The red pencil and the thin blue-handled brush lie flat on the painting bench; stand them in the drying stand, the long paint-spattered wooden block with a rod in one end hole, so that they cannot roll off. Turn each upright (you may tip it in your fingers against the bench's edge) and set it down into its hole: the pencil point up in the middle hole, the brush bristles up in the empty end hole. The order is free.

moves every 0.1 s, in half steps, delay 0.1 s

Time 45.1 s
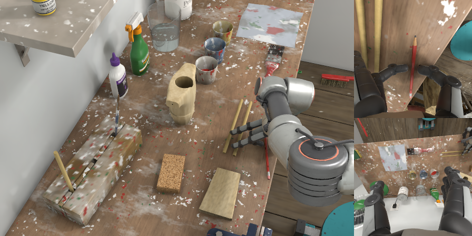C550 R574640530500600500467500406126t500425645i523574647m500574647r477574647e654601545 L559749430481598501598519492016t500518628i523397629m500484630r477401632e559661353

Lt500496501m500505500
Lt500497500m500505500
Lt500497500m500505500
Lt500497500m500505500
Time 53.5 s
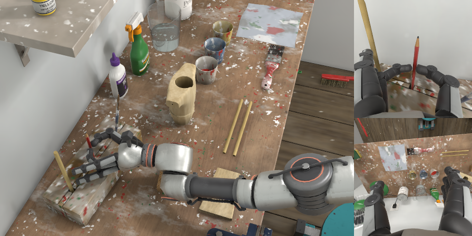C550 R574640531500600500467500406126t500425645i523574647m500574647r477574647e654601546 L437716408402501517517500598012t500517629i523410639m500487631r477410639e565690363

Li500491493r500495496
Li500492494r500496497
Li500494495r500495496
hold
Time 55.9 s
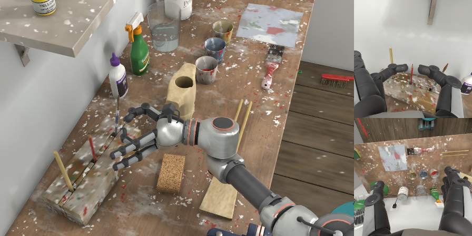C550 R574640531500600500467500406126t500425645i523574647m500574647r477574647e654601546 L463687403401500517517500599019t500519629i523397629m500483631r477398629e569682325

hold
hold
hold
hold
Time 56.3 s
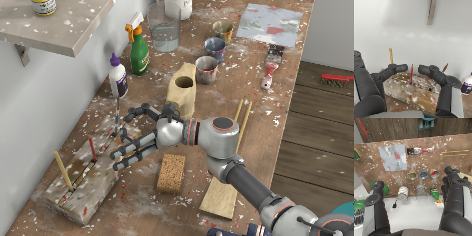C550 R574640531500600500467500406126t500425645i523574647m500574647r477574647e654601546 L463687403401500517517500599019t500519629i523397629m500483631r477398629e569682325

done
